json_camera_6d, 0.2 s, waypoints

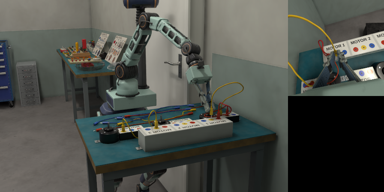R 276 44 1312, 22 91 -36, -94 10 -32, 11. Base. Camera 1333, -2 -96 -26
{"arm": {"position": [0.276, 0.044, 1.312], "rotation": [0.256, -0.410, -0.876, -0.940, 0.104, -0.324], "gripper": 0.011}, "base": [0.000, 0.000, 0.000]}

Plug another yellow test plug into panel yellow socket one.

{"arm": {"position": [0.276, 0.049, 1.314], "rotation": [0.261, -0.418, -0.870, -0.941, 0.092, -0.327], "gripper": 0.000}, "base": [0.000, 0.000, 0.000]}
